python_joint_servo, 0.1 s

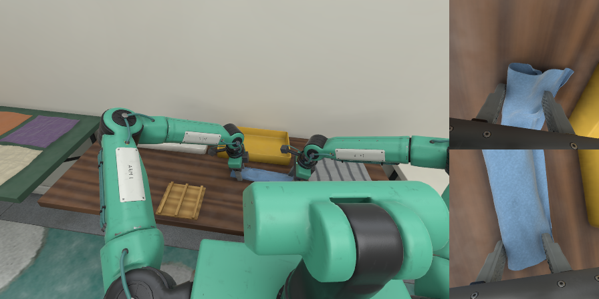R joints 115 32 -125 101 -77 51 -23, 627 -124 19, 18 19 -97, 98 -10 17, 50. L joints 110 27 -120 94 -73 54 -38, 645 83 20, 14 -23 -96, 98 -10 16, 52. Torso joints 472. Base. Camera -68 114 698, 78 5 -62, 9 -100 4
right.servo_j([2.001, 0.550, -2.184, 1.761, -1.340, 0.894, -0.408])
right.gripper.move(0.050)
left.servo_j([1.922, 0.477, -2.093, 1.638, -1.268, 0.941, -0.669])
left.gripper.move(0.052)
torso.move(0.472)
base.move(0.000, 0.000, 0.000)

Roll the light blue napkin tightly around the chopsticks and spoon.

right.servo_j([2.000, 0.552, -2.185, 1.763, -1.343, 0.889, -0.407])
